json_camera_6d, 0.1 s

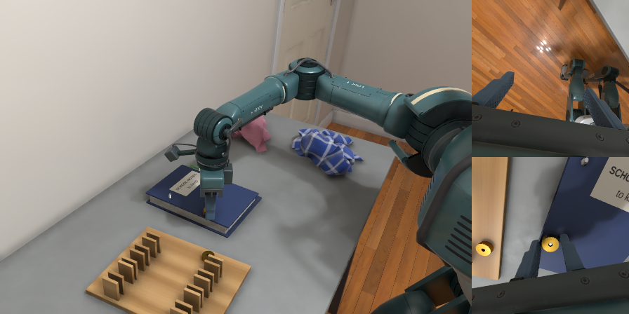R -58 116 948, -6 85 52, -8 -53 85, 32. L 226 249 294, -7 85 52, -8 -53 85, 110. Base. Camera 645, 7 -85 -52
{"right": {"position": [-0.058, 0.116, 0.948], "rotation": [-0.995, -0.013, -0.099, -0.078, -0.525, 0.847], "gripper": 0.032}, "left": {"position": [0.226, 0.249, 0.294], "rotation": [-0.995, -0.016, -0.102, -0.078, -0.528, 0.846], "gripper": 0.110}, "base": [0.000, 0.000, 0.000]}

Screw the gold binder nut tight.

{"right": {"position": [-0.058, 0.115, 0.949], "rotation": [-0.819, 0.252, -0.515, -0.570, -0.460, 0.681], "gripper": 0.032}, "left": {"position": [0.226, 0.249, 0.294], "rotation": [-0.995, -0.016, -0.102, -0.078, -0.528, 0.846], "gripper": 0.110}, "base": [0.000, 0.000, 0.000]}
